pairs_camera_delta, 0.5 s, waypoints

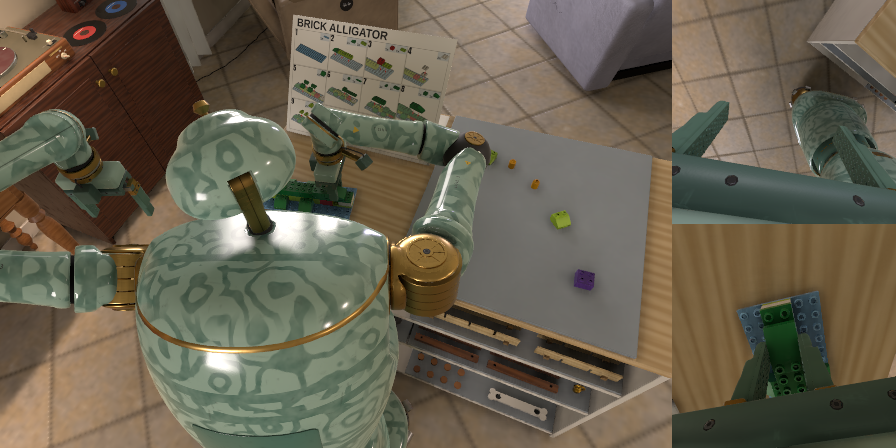R -1 -83 1036, 11 55 83, -23 82 -52, 30. L -439 -29 882, 11 56 82, 99 -2 -11, 110. Base. Camera 857, -11 -56 -82

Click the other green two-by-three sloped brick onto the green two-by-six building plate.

R: position x=+1 y=+4 z=+5 rotation rx=-0.3 ry=+0.0 rz=+0.1 grip=-30 | L: position x=+0 y=+0 z=+1
